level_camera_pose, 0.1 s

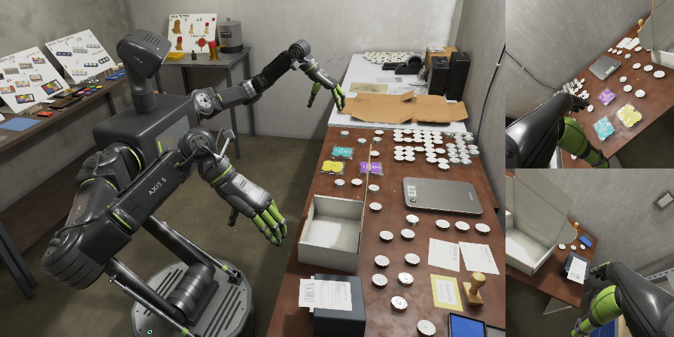R -34 521 582, 0 100 0, 92 0 -39, 96, tips 15 -12 123, 21 106 124, 4 106 125, -13 107 122, -28 104 102. L 227 538 1245, -1 100 -4, -91 0 42, 96, tips 15 12 123, 21 -106 124, 4 -106 125, -13 -107 122, -28 -104 102. Base. Camera 761, -4 54 84, 100 8 0
R491630396500600500592500461096t500500500i500500500m500500500r500500500l500500500 L557635561499600496409500542096t500500500i500500500m500500500r500500500l500500500 B500500500

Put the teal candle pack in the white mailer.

R492630396 L561636559498600496409500542096
